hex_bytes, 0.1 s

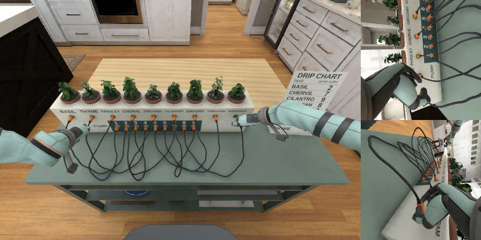R 253 522 421, 5 88 47, -100 2 8, 2, tips 14 29 90, 15 49 91, 5 38 53. L -373 478 329, -58 76 29, -45 0 -89, 8, tips 14 -25 90, 15 -54 92, 5 -36 62. Base. Head 0 45. Camera 1414, 0 76 65, 100 0 0

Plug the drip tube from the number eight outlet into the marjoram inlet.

7CE81D8297D880C7C3FF68038117EF8077F37F9800800800800800800800800800E6C800800800800800800800800800800800800800800
